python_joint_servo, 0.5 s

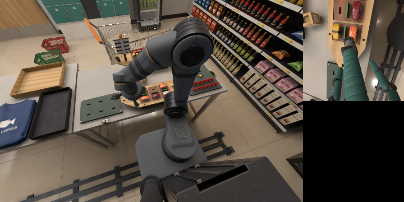R joints 13 -81 -3 138 -47 57 117, 399 118 163, 37 -14 -92, -64 -75 -14, 89. Torso joints 725. Base. Camera 6 148 728, 50 -16 -85, -30 -95 0
arm.servo_j([0.224, -1.419, -0.053, 2.415, -0.815, 0.997, 2.045])
arm.gripper.move(0.089)
torso.move(0.725)
base.move(0.000, 0.000, 0.000)

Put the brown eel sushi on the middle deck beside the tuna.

arm.servo_j([-0.091, -1.473, 0.301, 2.156, -0.996, 1.237, 2.500])
torso.move(0.724)
